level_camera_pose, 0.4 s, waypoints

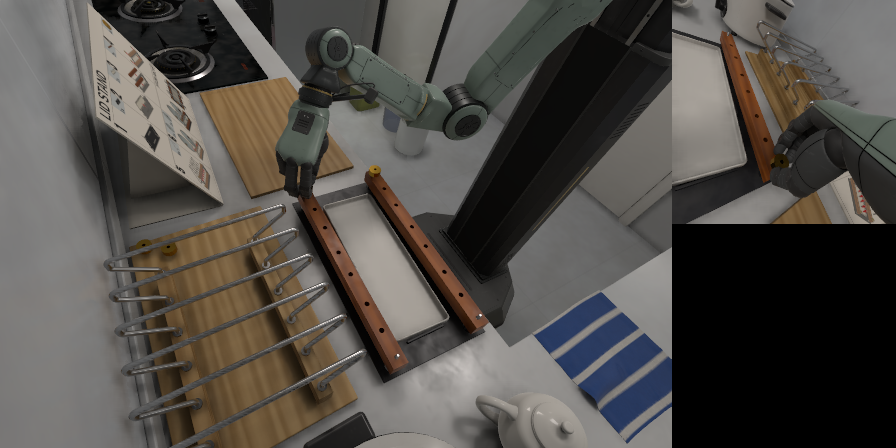R -13 543 526, 0 100 -1, -38 0 -93, 17, tips 20 37 148, 30 74 150, 7 73 150, -13 52 67. Base. Camera 620, 7 79 61, 100 -9 0
R497636381500600499462500407017t500500500i500500500m500500500r500500500 B500500500

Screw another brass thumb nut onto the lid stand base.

R497636381501600500422500437002t502521493i498488496m500490496
